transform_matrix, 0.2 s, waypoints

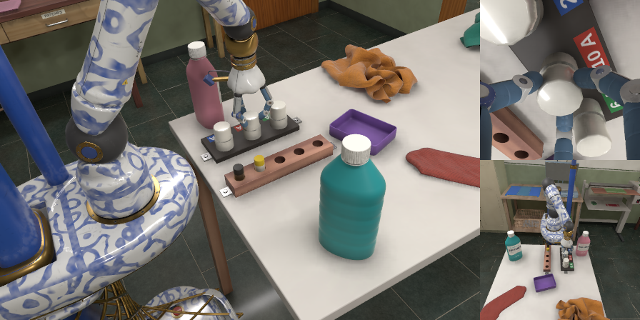R 426 91 75, 0 0 -100, 87 49 1, 38, tips 0 -27 146, 25 9 145, -21 18 146. Base. Camera 60 -683 669, 29 70 -65, 88 -47 -11
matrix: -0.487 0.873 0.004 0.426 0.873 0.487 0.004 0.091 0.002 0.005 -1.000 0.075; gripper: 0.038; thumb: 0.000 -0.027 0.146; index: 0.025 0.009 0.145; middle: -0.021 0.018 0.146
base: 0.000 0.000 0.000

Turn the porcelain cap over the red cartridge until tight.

matrix: -0.485 0.874 0.000 0.427 0.874 0.485 0.006 0.091 0.006 0.003 -1.000 0.075; gripper: 0.023; thumb: 0.000 -0.017 0.143; index: 0.012 0.011 0.141; middle: -0.015 0.003 0.141
